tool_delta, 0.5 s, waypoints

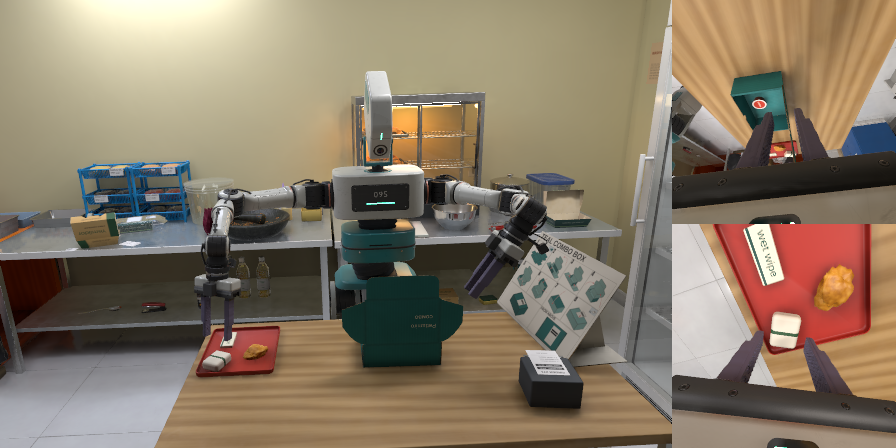R -367 671 1231, -7 99 -16, 92 0 -40, 64. L 353 537 1186, -55 84 0, 0 0 -100, 33. Base. Camera 768, -1 27 96, 100 3 0

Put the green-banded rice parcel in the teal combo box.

R511502563500500498500 L500500500 B500500500
